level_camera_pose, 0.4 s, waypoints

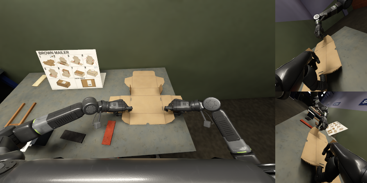R 211 559 246, -28 96 8, -93 -29 23, 25, tips 16 19 106, 17 75 108, 6 43 74, -10 40 66, -22 39 60. L -78 560 245, 29 95 9, -92 30 -25, 25, tips 16 -19 106, 16 -76 108, 6 -44 74, -10 -40 66, -22 -39 60. Base. Head 0 52. Camera 618, 0 80 60, 100 0 0
R553640312472596508407471523025t500500500i500500500m500500500r500500500l500500500 L481640311529595509408530475025t500500500i500500500m500500500r500500500l500500500 B500500500 E500500

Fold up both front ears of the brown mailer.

R537641311468595508408467523023t503502499 L496641311531595509409532475022t503497499l501500500 E499500
